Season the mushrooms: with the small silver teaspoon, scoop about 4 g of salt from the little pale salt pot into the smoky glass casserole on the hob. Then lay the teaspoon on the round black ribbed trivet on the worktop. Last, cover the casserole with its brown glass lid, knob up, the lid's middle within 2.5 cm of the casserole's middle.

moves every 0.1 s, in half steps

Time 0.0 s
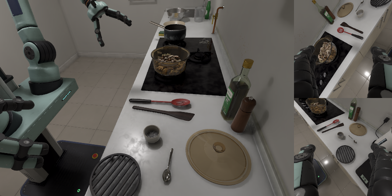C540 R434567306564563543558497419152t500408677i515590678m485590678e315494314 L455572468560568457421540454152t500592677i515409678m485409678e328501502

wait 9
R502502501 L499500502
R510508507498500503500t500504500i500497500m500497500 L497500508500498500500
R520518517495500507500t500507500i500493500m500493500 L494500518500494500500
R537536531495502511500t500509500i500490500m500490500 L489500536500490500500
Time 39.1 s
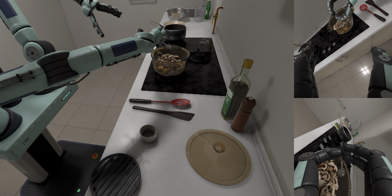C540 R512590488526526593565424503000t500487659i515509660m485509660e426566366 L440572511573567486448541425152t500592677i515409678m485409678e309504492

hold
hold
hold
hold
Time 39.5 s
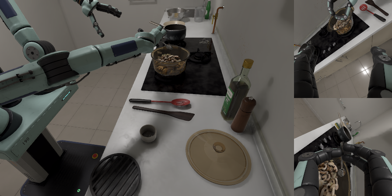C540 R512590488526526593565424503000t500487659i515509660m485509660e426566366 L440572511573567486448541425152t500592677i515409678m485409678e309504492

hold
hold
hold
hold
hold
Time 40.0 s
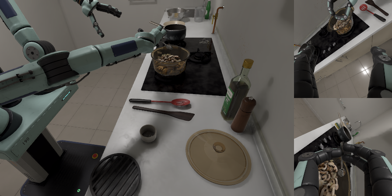C540 R512590488526526593565424503000t500487659i515509660m485509660e426566366 L440572511573567486448541425152t500592677i515409678m485409678e309504492

hold
hold
hold
hold
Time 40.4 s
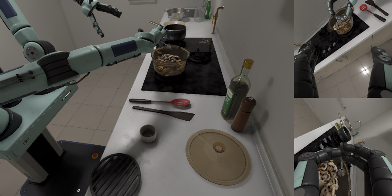C540 R512590488526526593565424503000t500487659i515509660m485509660e426566366 L440572511573567486448541425152t500592677i515409678m485409678e309504492

hold
hold
hold
hold
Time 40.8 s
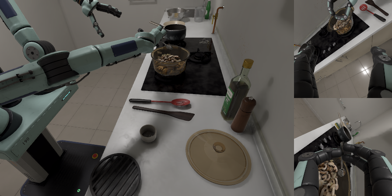C540 R512590488526526593565424503000t500487659i515509660m485509660e426566366 L440572511573567486448541425152t500592677i515409678m485409678e309504492

hold
hold
hold
hold
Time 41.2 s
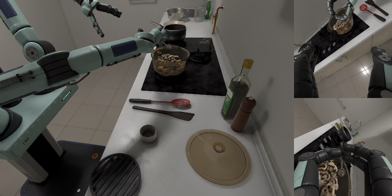C540 R512590488526526593565424503000t500487659i515509660m485509660e426566366 L440572511573567486448541425152t500592677i515409678m485409678e309504492

hold
hold
hold
hold
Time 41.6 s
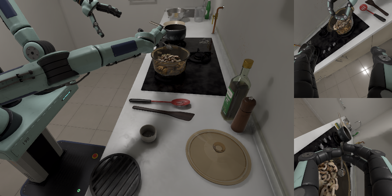C540 R512590488526526593565424503000t500487659i515509660m485509660e426566366 L440572511573567486448541425152t500592677i515409678m485409678e309504492

hold
hold
hold
hold
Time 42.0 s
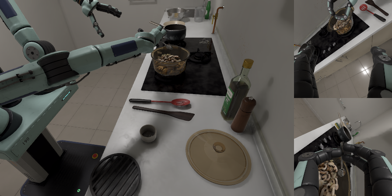C540 R512590488526526593565424503000t500487659i515509660m485509660e426566366 L440572511573567486448541425152t500592677i515409678m485409678e309504492

hold
hold
hold
hold
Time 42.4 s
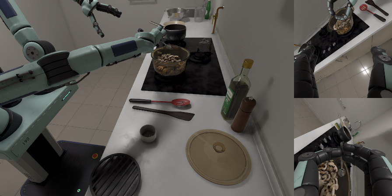C540 R512590488526526593565424503000t500487659i515509660m485509660e426566366 L440572511573567486448541425152t500592677i515409678m485409678e309504492

R495498489497498500500
R491496474495498504500
R486492451491498509500
R480492432488498514500
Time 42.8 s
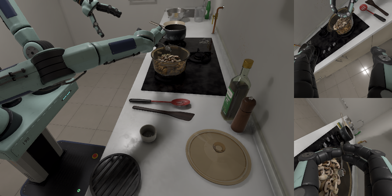C540 R510589481524531592568427507000t500487659i515509660m485509660e426562361 L440572511573567486448541425152t500592677i515409678m485409678e309504492

R474488415486498517500
R470488405484496518500
R468488401482494519500
R469492399480494520500
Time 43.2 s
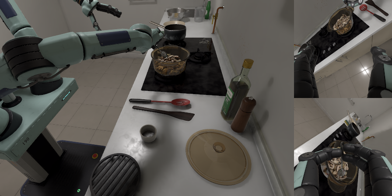C540 R503587462517543589576437516000t500487659i515509660m485509660e423549347 L440572510573567486448541425152t500592677i515409678m485409678e309504492

R470496400480494520500
R474504403482496519500
R476514402482496519500
R479524402483494520500
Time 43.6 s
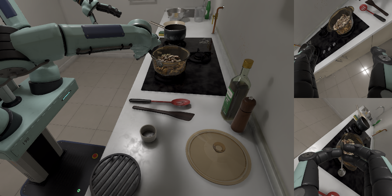C540 R498588444510554584582448523000t500487659i515509660m485509660e418539337 L440572511573567486448541425152t500592677i515409678m485409678e309504492

R484532402483494520500
R485536404482494519500
R484536405482494519500
R484536405482496519500
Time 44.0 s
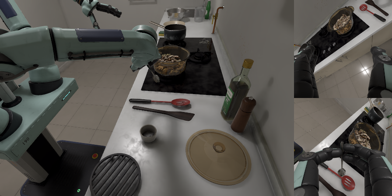C540 R494597421498565576588465532000t500487659i515509660m485509660e416538331 L440572511573567486448541425152t500592677i515409678m485409678e309504492

R485538404483496520500
R484540402483494520500
R484542402480494520500
R484540405482496519500
